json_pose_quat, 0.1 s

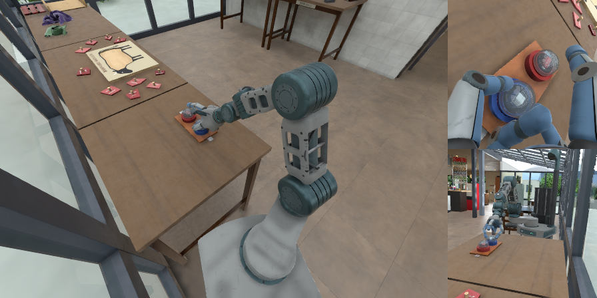R 634 86 63, 62 40 -68, 55 -84 0, 46, tips 0 -32 157, 93 0 158, 0 34 159, 24 0 98. Base. Camera 11 143 652, 59 -16 -79, -26 -96 0
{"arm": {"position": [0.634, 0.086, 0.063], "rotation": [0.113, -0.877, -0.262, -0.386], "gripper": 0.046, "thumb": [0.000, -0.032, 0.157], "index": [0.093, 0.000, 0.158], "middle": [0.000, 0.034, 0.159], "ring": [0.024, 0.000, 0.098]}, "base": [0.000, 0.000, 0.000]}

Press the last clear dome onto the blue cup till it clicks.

{"arm": {"position": [0.634, 0.085, 0.054], "rotation": [0.112, -0.879, -0.262, -0.383], "gripper": 0.033, "thumb": [0.000, -0.029, 0.157], "middle": [0.000, 0.027, 0.155], "ring": [0.023, 0.000, 0.099]}}
